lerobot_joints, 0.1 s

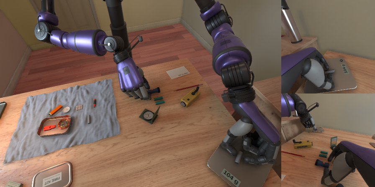R joints 46 -3 -88 88 16 -58 83, 497 379 12, -18 42 -89, 92 39 0, 20, tips 29 49 195, 29 115 198, 11 76 129, -17 70 115, -37 69 104. L joints 3 42 5 91 12 -60 87, 755 832 26, 46 -15 -88, -30 -96 0, 10, tips 29 -56 196, 30 -109 199, 11 -76 129, -17 -71 116, -37 -69 104. Torso joints 603. Camera 1036 549 672, -60 -25 -76, -30 95 -7
{"right_j1.pos": 45.9, "right_j2.pos": -3.4, "right_j3.pos": -87.7, "right_j4.pos": 88.3, "right_j5.pos": 15.6, "right_j6.pos": -57.5, "right_j7.pos": 83.3, "right_grip.pos": 12, "right_thumb_x.pos": 28.9, "right_thumb_y.pos": 49.1, "right_thumb_z.pos": 195.2, "right_index_x.pos": 29.1, "right_index_y.pos": 115.2, "right_index_z.pos": 197.8, "right_middle_x.pos": 10.8, "right_middle_y.pos": 76.2, "right_middle_z.pos": 129.5, "right_ring_x.pos": -17.2, "right_ring_y.pos": 70.1, "right_ring_z.pos": 115.5, "right_little_x.pos": -37.2, "right_little_y.pos": 68.8, "right_little_z.pos": 104.3, "left_j1.pos": 3.1, "left_j2.pos": 42.4, "left_j3.pos": 4.6, "left_j4.pos": 91.2, "left_j5.pos": 12.3, "left_j6.pos": -60.4, "left_j7.pos": 86.7, "left_grip.pos": 6, "left_thumb_x.pos": 29.4, "left_thumb_y.pos": -56.0, "left_thumb_z.pos": 195.6, "left_index_x.pos": 29.9, "left_index_y.pos": -109.2, "left_index_z.pos": 198.6, "left_middle_x.pos": 11.4, "left_middle_y.pos": -75.8, "left_middle_z.pos": 129.4, "left_ring_x.pos": -17.0, "left_ring_y.pos": -70.6, "left_ring_z.pos": 115.6, "left_little_x.pos": -37.2, "left_little_y.pos": -68.7, "left_little_z.pos": 103.9, "t1.pos": 603.2}

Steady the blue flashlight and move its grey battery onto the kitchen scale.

{"right_j1.pos": 46.1, "right_j2.pos": -2.5, "right_j3.pos": -86.8, "right_j4.pos": 90.3, "right_j5.pos": 16.2, "right_j6.pos": -57.7, "right_j7.pos": 83.1, "right_grip.pos": 12, "right_thumb_x.pos": 28.7, "right_thumb_y.pos": 49.2, "right_thumb_z.pos": 195.2, "right_index_x.pos": 29.5, "right_index_y.pos": 114.5, "right_index_z.pos": 197.3, "right_middle_x.pos": 10.7, "right_middle_y.pos": 76.6, "right_middle_z.pos": 129.7, "right_ring_x.pos": -17.3, "right_ring_y.pos": 70.3, "right_ring_z.pos": 115.6, "right_little_x.pos": -36.7, "right_little_y.pos": 68.7, "right_little_z.pos": 104.3, "left_j1.pos": 1.8, "left_j2.pos": 42.7, "left_j3.pos": 6.1, "left_j4.pos": 93.4, "left_j5.pos": 13.1, "left_j6.pos": -60.8, "left_j7.pos": 87.0, "left_grip.pos": 6, "left_thumb_x.pos": 29.1, "left_thumb_y.pos": -55.9, "left_thumb_z.pos": 195.4, "left_index_x.pos": 29.9, "left_index_y.pos": -108.6, "left_index_z.pos": 198.1, "left_middle_x.pos": 11.3, "left_middle_y.pos": -75.8, "left_middle_z.pos": 129.6, "left_ring_x.pos": -17.0, "left_ring_y.pos": -70.6, "left_ring_z.pos": 115.8, "left_little_x.pos": -36.9, "left_little_y.pos": -68.8, "left_little_z.pos": 104.0, "t1.pos": 603.3}
